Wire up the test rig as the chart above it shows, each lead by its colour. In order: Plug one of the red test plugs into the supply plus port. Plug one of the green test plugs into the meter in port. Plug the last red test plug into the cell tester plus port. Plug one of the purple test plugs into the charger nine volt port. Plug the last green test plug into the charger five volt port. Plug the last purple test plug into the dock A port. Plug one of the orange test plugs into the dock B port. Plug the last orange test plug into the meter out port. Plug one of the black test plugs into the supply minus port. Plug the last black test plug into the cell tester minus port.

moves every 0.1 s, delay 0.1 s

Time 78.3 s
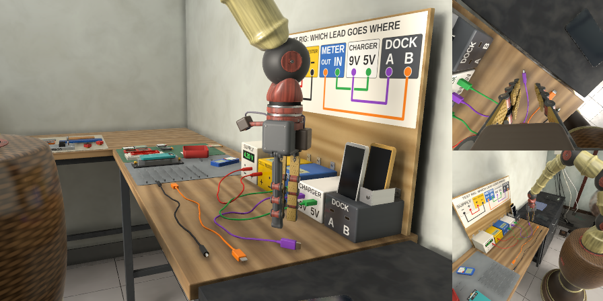C511 R525566418500600500455500411034e458415412

R499518501
R497516500
R498509500
R498504499
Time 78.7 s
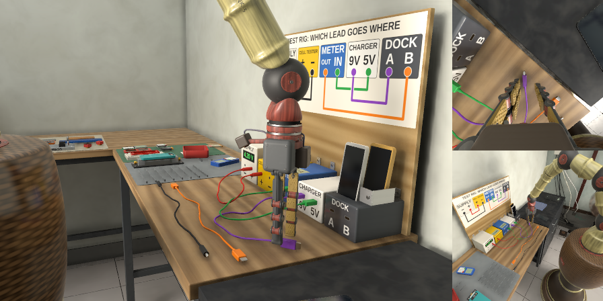C511 R525574418500600500459500409034e462421413

hold
R498497498
R497496496
R497495495
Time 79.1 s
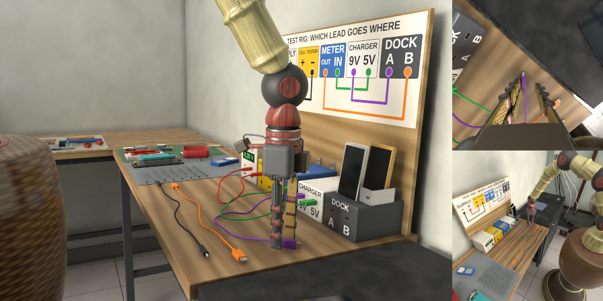C511 R525576418500600500459500409034e463421413

R497495496
R497496496
R497497496
R497497496
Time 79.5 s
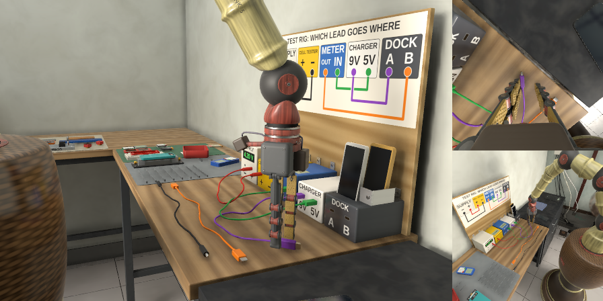C511 R524574416500600500459500409034e462420411

R497497496
R496498496
R496499496
R497499496
